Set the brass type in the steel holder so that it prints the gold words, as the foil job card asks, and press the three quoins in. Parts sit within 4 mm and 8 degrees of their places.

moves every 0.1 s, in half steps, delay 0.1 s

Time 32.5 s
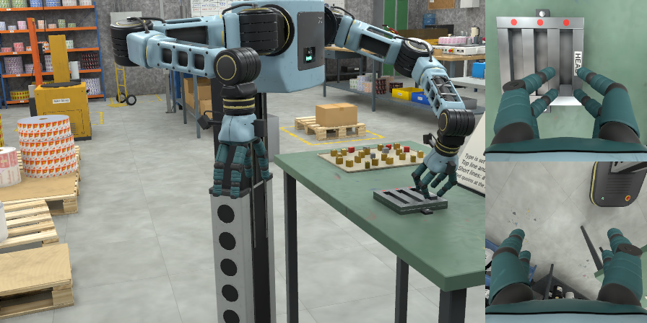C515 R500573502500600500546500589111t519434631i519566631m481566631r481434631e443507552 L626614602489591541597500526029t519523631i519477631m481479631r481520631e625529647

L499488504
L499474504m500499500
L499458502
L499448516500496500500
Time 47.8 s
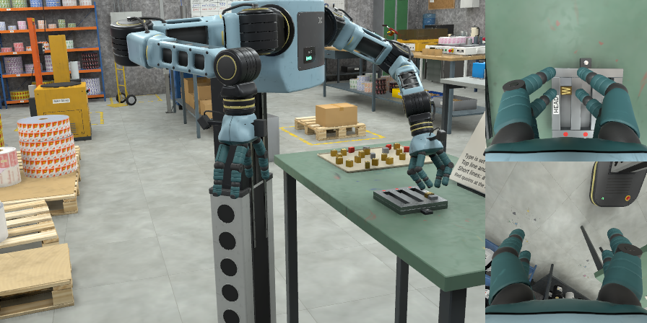C515 R500573502500600500546500589111t519434631i519566631m481566631r481434631e443507552 L627608599511591459403500474029t519523631i519478631m481478631r481523631e624532694

L484474665499506502500
L483482675499506502500
L483488677501506503500
L483492677502506501500
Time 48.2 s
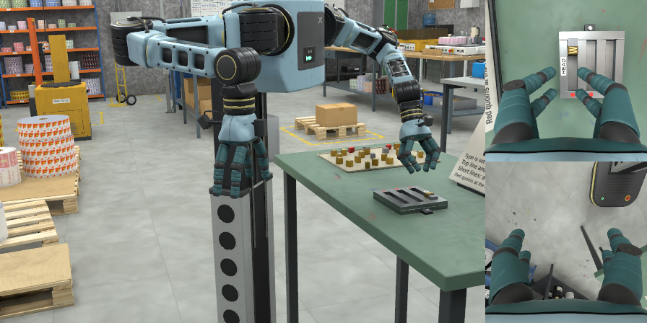C515 R500573502500600500546500589111t519434631i519566631m481566631r481434631e443507552 L625603622510590458403500476029t519523631i519478631m481478631r481523631e615521714

L483494675502506501500
L483496675500506500500
L485496676500506500500
L485498676500506500500e393410542
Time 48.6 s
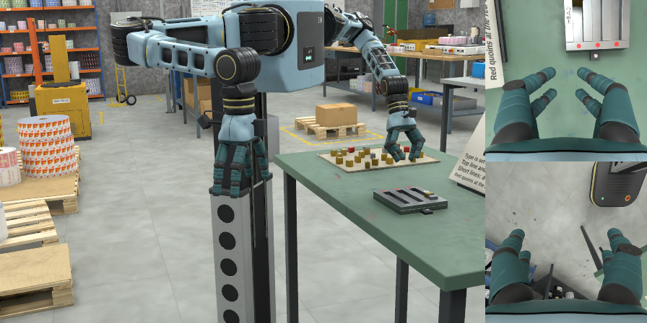C515 R500573502500600500546500589111t519434631i519566631m481566631r481434631e443507552 L622602649508591458402500480029t519523631i519478631m481478631r481523631e598507731

L487498676500506500500e402426526
L489500677500506500500e404442520
L489500677501506498500e403464516
L489502675501506498500e403486514
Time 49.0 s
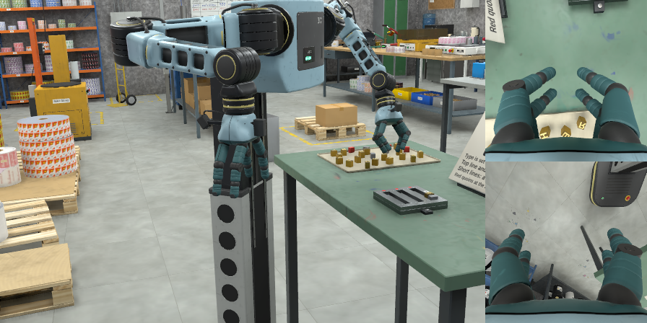C515 R500573502500600500546500589111t519434631i519566631m481566631r481434631e443507552 L620601674507591458402500483029t519523631i519478631m481478631r481523631e582494736

L486504674500506500500
L484506671500506500500
L484508671500506500500
L486512672500508500500
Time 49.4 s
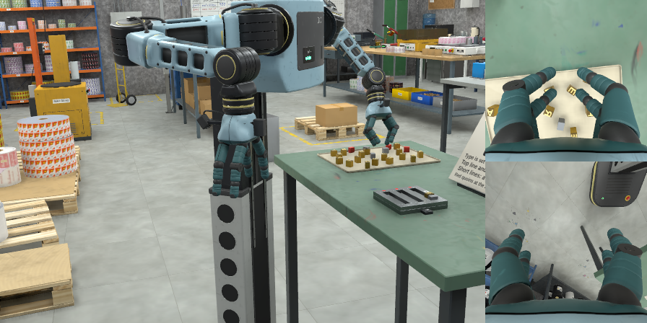C515 R500573502500600500546500589111t519434631i519566631m481566631r481434631e443507552 L618602702506591459401500485029t519523631i519478631m481478631r481523631e567493738

L487514670
L488518651500506500500
L490520625
L495516584
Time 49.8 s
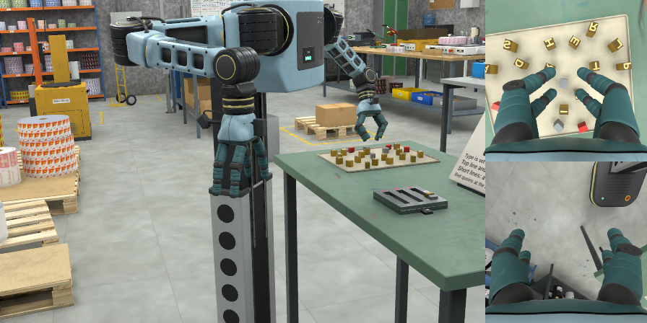C515 R500573502500600500546500589111t519434631i519566631m481566631r481434631e443507552 L615604731505590457401500488029t519523631i519478631m481478631r481523631e563499739

hold
hold
hold
hold
